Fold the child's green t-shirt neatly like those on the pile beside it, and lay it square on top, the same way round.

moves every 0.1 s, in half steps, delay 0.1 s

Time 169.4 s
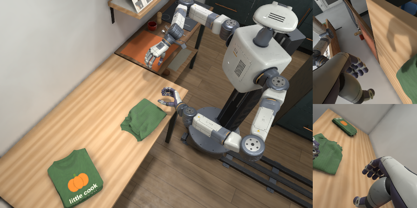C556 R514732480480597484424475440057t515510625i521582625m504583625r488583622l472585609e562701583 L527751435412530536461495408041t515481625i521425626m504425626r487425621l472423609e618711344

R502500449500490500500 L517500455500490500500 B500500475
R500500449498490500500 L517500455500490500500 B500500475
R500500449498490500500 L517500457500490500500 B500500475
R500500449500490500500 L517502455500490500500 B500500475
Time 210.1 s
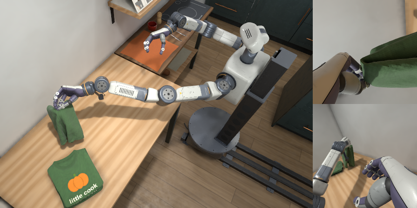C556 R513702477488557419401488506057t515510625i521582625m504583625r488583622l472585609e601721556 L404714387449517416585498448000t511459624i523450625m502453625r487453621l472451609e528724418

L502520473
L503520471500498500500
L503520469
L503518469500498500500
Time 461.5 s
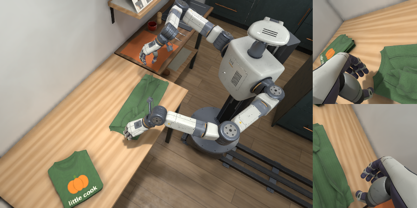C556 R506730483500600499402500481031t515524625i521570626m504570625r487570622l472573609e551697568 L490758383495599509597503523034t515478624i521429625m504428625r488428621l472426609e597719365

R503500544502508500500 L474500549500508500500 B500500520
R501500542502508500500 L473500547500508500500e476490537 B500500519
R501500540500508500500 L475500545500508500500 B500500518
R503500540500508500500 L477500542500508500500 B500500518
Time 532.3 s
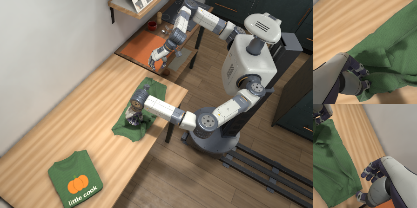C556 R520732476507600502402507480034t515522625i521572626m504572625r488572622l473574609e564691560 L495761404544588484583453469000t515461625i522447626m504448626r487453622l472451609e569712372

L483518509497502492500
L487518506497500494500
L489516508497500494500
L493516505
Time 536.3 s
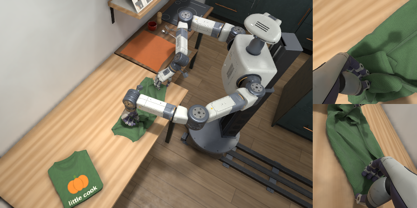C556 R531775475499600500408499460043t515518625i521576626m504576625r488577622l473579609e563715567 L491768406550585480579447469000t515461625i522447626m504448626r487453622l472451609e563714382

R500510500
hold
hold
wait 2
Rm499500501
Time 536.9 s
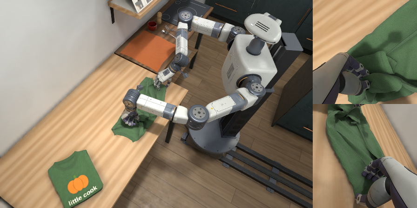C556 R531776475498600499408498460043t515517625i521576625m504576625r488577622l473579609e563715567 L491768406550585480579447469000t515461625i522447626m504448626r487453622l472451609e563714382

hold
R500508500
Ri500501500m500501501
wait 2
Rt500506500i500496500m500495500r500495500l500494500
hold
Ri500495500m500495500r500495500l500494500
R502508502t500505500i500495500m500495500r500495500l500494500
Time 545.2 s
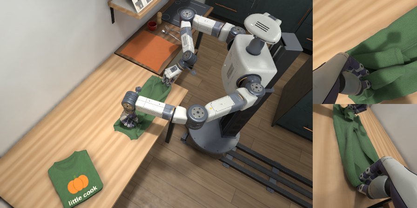C556 R540774479487599494409486460002t517537626i525554627m503555626r487548622l472549609e567718575 L490770405550585481579447469000t515461625i522447626m504448626r487453622l472451609e563716383

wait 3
Rt502535484 L500498500
R500498498t501525489i495488495m501496497r500504500l499505501 Lt503478490i498510495m500503497r500495501l499495501
R500496500t499503497i497502498m501508499r499517502l498512501 L500496500t501499497i499492500m500490499r500487501l498484501
R500496500t499485499i497516499m501516500r500519500l500523500 L500496500t500517500i499483500m500484500r500480500l499477500
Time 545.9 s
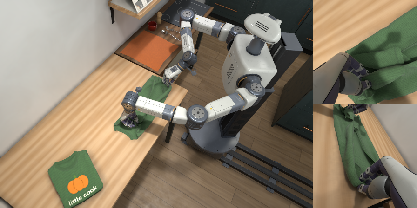C556 R540774479487599494409486460002t516537626i525554627m503555626r487549622l472550609e567718575 L490770405550585481579447469000t515461625i522447626m504448625r487452622l472450610e563716383

R500496500t499481499i499518499m501512499r500519499l501520500 L500496500t500521501i499484500m500481501r500480499l500483500
R500496500t500481500i498517499m501512500r501511499 L500496500t500519501i499485499l501492499
R500496500t500493500i499507500m500505500r501506499l501506499 Lt500508500i500493499m500494500r500493500l502494499
R500496500i499501500 L498496500t500501500i500498500l501496499
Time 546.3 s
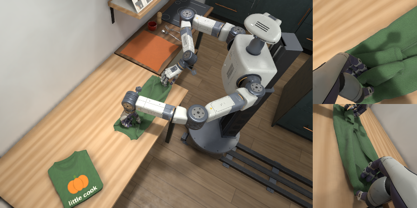C556 R540773479487599494410486460038t515520624i521573625m504572625r487572622l472574610e567717575 L490769405550585481579447469037t515480625i521428625m504427626r487429622l471428610e563715383

hold
R500498500t500501500i500499500 L500496500
R500498500
hold
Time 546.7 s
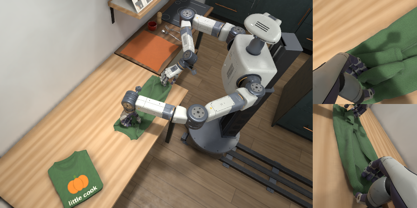C556 R540773479487599494410486460038t515520624i521573625m504573625r488573621l473576609e567717575 L490768405550585481579447469038t515479625i521427626m504427625r487427622l472425609e563715383

hold
hold
R502490500502502500500 L498490502501498504500
R502478500502502498500e497490494 L498478502501498506500e508484487
R502466500502502498500 L498468500502498510500
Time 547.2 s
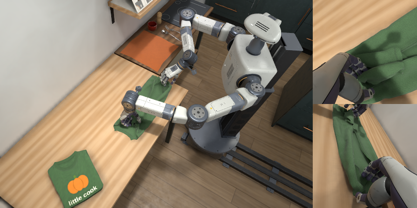C556 R540772479487599495409486460038t515520624i521573625m504573625r488573621l473576609e567716575 L490768405549585482579447469037t515479625i521427626m504427625r487427622l472425609e563715382

R500464500501504496500 L498466502504498510500
R500460500501504496500e499464492 L498462500504498512500
R498456498501504496500 L500458500504498513500e516480473
R494452499501504496500 L502454498504498513500e521480470
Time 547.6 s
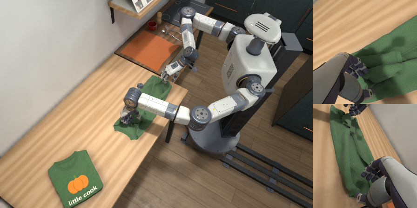C556 R540764479490599496408489462038t515520624i521573625m504573625r488573621l473576609e566709574 L489760406542589484584455469037t515479625i521427626m504427625r487427622l472425609e566711377

R489450498501506494500 L503450495504498513500e518480473
R486454498503506493500 L507454493504498513500e519488470
R479452497503504495500 L506452489507498515500e525486465
R475452496503504493500 L510452484507498517500e532486460
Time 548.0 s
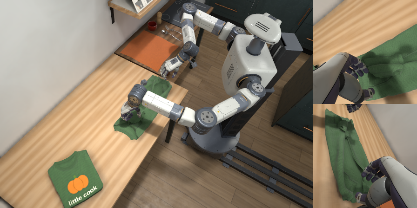C556 R538754479494600498406494466038t515520624i521573625m504573625r488573621l473576609e566702572 L490750405533594488588465469037t515479625i521427626m504427625r487427622l472425609e570707370

R471452497501506494500 L513450482505498517500
R467454495501506494500 L515452481505498515500
R465456496501506496500 L515452481505498515500
R463458496503504495500 L517456479506498513500
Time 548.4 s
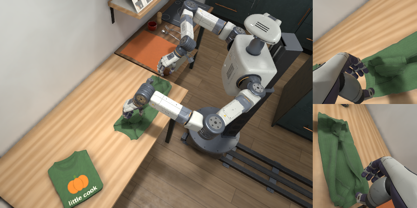C556 R532744478498600499405498469038t515520624i521573625m504573625r488573621l473576609e566697569 L492740401522597492592477469037t515479625i521427626m504427625r487427622l472425609e577705363

R463460496503504495500 L516456477506498513500
R463464496501504496500 L516460477504498513500
R463468496501504496500 L517462479504498513500
R465470498501504496500 L515466479504498512500
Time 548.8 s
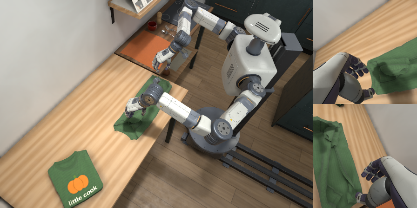C556 R524736477502600500404502472038t515520624i521573625m504573625r488573621l473576609e565694565 L495732397512599496595488470037t515479625i521427626m504427625r487427622l472425609e584704356

R469472495501504496500 L513470480504498510500
R473476496502504498500 L511474484504498510500
R477480498 L510478488501500508500
R488488498500502498500 L507486491501500504500
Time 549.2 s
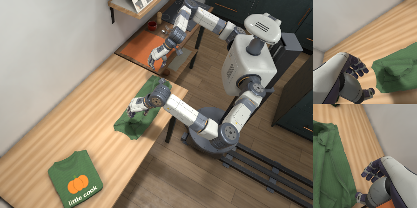C556 R519731477504600501403505474038t515520624i521573625m504573625r488573621l473576609e564692562 L497726393505600498596495471037t515479625i521427626m504427625r487427622l472425609e587704353

hold
R498500502500500500500
hold
hold
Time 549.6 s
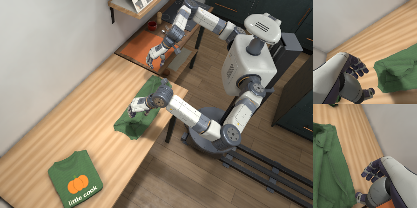C556 R517729477505600501403505475038t515520624i521573625m504573625r488573621l473576609e564691561 L498724392503600499596496471037t515479625i521427626m504427625r487427622l472425609e589704352

hold
L498510498500494502500t500501500i500499500m500499500r500498500l500499500
L497520496502488502500
L495528495504482501500
L495530493504480501500e511504492
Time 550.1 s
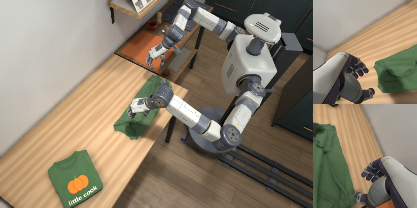C556 R517729477505600501403505475038t515520624i521573625m504573625r488573621l473576609e564691561 L497727392503600500597497476039t515480625i521426626m504426625r487425622l472424609e589705351

L495536493505478503500
L493538493505476503500
L493542493505472503500
L492544491505470503500
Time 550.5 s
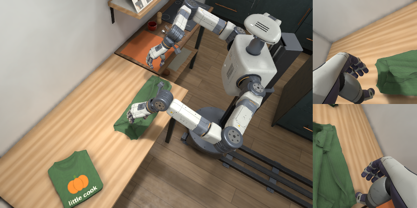C556 R517729477505600501403505475038t515520624i521573625m504573625r488573621l473576609e564691561 L496733391501600503599500490039t515480625i521426626m504426625r487425622l472424609e591707350

L492546491505470503500
L492546491505470503500
L492546491507470503500
L492544491507472503500
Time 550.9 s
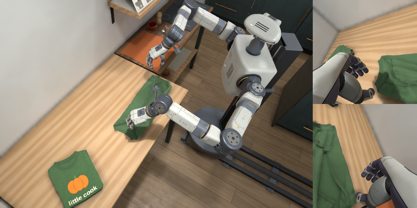C556 R517729477505600501403505475038t515520624i521573625m504573625r488573621l473576609e564691561 L494744389497600507599502514039t515480625i521426626m504426625r487425622l472424609e592710349

L492542491505472503500
L493540493505474503500
L495538493505476503500
L495534493502478502500
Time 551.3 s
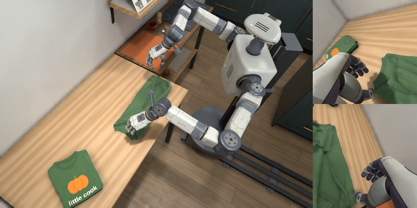C556 R517729477505600501403505475038t515520624i521573625m504573625r488573621l473576609e564691561 L493751387494599510595503531039t515480625i521426626m504426625r487425622l472424609e592713349

L495528495502482502500e494504501
L495524497502486502500e496502503
R500502500 L498514498502492502500e498500500
hold
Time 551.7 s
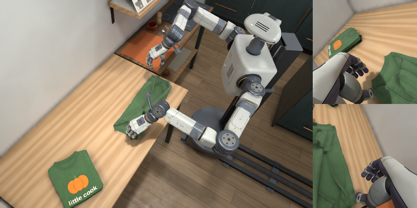C556 R517729477505600501403505475038t515520624i521573625m504573625r488573621l473576609e564691561 L491758386491599511590503544039t515480625i521426626m504426625r487425622l472424609e591714350

hold
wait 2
L498498500 B500500501
R499500504 L497500505 B500500502
R499500508500502500500 L493500509 B500500504
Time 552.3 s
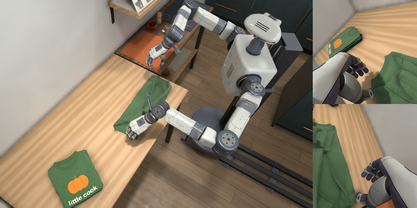C556 R517730477505600501403505475038t515520624i521573625m504573625r488573621l473576609e564691561 L491758386491599511589504545039t515480625i521426626m504426625r487425622l472424609e591714350

R500500512 L492500513500502500500 B500500505
R500500514500504500500 L490500516 B500500507
R501500516500504500500 L489500520500504500500 B500500508
R499500518500504500500 L488500524500504500500 B500500510
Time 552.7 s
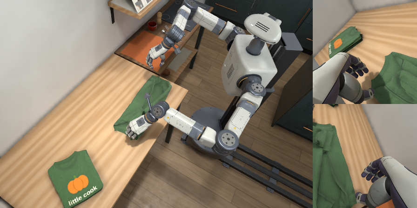C556 R517730477505600501403505475038t515520624i521573625m504573625r488573621l473576609e563691562 L491758386490599511589504545039t515480625i521426626m504426625r487425622l472424609e591714350

R500500524500504500500 L485500529500506500500 B500500512
R500500526500506500500 L483500531500506500500 B500500513
R501500528500506500500 L481500534500506500500 B500500514
R499500531500506500500 L482500536500506500500 B500500515
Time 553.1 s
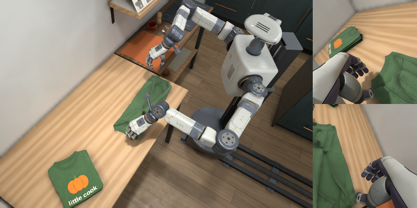C556 R517730477505600501403505475038t515520624i521573625m504573625r488573621l473576609e561692562 L491758386491599511589503545039t515480625i521426626m504426625r487425622l472424609e591715351

R500500535500506500500 L478500540500506500500 B500500516
R500500536500508500500 L477500542500508500500 B500500518
R500500538500508500500 L477500546500508500500 B500500519
R501500540502508500500 L475502547500508500500e469494523 B500500520
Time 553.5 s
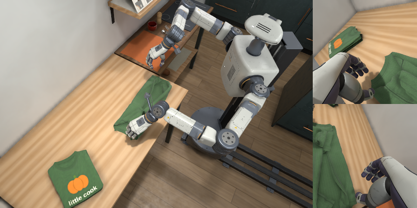C556 R517730477505600501403505475038t515520624i521573625m504573625r488573621l473576609e560692563 L491758386491599511589503545039t515480625i521426626m504426625r487425622l472424609e592715352

R501500542502508500500 L474502549500508500500 B500500521
R501500544500510500500 L472500551500508500500 B500500522
R499498545500510500500 L470498554500510500500 B500500522
R502498546500510500500 L471498556500510500500 B500500523
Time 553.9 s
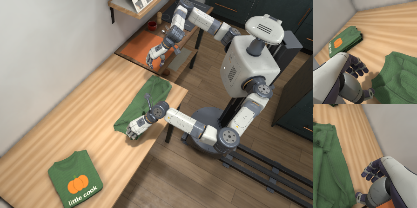C556 R517730477505600502403505475038t515520624i521573625m504573625r488573621l473576609e557693563 L491758386491599511589503545039t515480625i521426626m504426625r487425622l472424609e593714354

R502500546500510500500 L471500558500510500500 B500500523
R502500548500510500500 L469500558500510500500 B500500524
R500500549500510500500 L467500560500510500500e465496534 B500500524
R500500551500510500500 L469500560500510502500e465494534 B500500525
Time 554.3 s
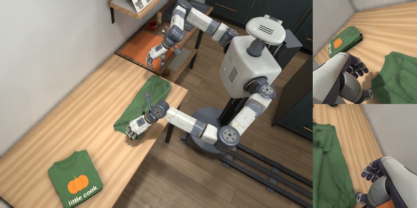C556 R517729477505600502403505475038t515520624i521573625m504573625r488573621l473576609e553694563 L491758386491599511589503545039t515480625i521426626m504426625r487425622l472424609e594715357

R500500551500510500500 L469500560500510502500 B500500525
R500500551500510500500 L469500558500510500500 B500500525
R500500551500510500500 L467500560500510500500 B500500525
R500500551500510498500 L467500560500510500500 B500500525
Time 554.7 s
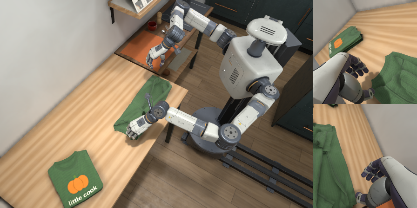C556 R517729477504600501403505475038t515520624i521573625m504573625r488573621l473576609e551695564 L491758386491599511589503545039t515480625i521426626m504426625r487425622l472424609e595715359

R500500549500510498500 L469500560500510500500 B500500524
R502500548502510500500 L469500558500510500500 B500500524
R502500548502510500500 L469500556500510500500e468494538 B500500524
R502500546500510500500 L471500556500510500500 B500500524
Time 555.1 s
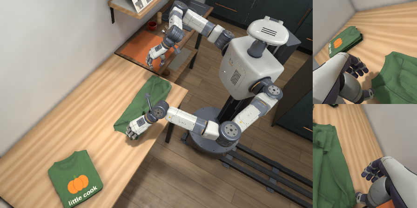C556 R517729476505600502403505475038t515520624i521573625m504573625r488573621l473576609e548697563 L491758386491599511589503545039t515480625i521426626m504426625r487425622l472424609e597715363

R500500547500510500500 L473500555500510500500 B500500523
R499500545500508500500 L472500553500508500500 B500500522
R499500543500508500500 L472500551500508500500 B500500521
R501500540500508500500 L474500549500508502500 B500500520
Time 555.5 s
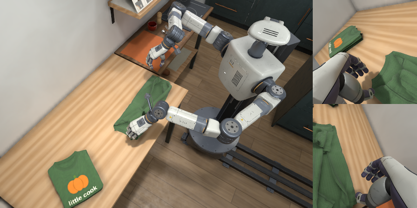C556 R517729476505600501403505475038t515520624i521573625m504573625r488573621l473576609e546698563 L492758386491599511589503545039t515480625i521426626m504426625r487425622l472424609e598715367

R500500538500508500500 L475500547500508502500 B500500519
R500500538500508500500 L477500542498508500500 B500500518
R500500535500508500500 L476500540500508500500 B500500517
R501500532500506500500 L478500540500506500500 B500500516
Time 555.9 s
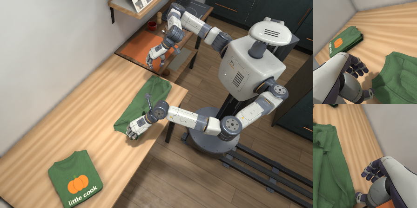C556 R517730476505600501403505475038t515520624i521573625m504573625r488573621l473576609e545700563 L491758386491599511589504545039t515480625i521426626m504426625r487425622l472424609e599715370

R501500528500506500500 L482500536500506500500 B500500515
R500500526500506500500 L483500531500506500500e486492523 B500500514
R500500524 L484500527500506500500 B500500512
R500500522500504500500 L486500525 B500500510
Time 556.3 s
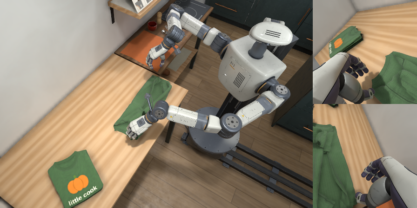C556 R517730476505600501403505475038t515520624i521573625m504573625r488573621l473576609e544702563 L492758385491599511589503545039t515480625i521426626m504426625r487425622l472424609e600715373

R499500518 L488500522500502500500 B500500509
R500500514500504500500e508496511 L491500520500504500500 B500500508
R500500512 L492500513 B500500506
R499500508 L495500509 B500500504
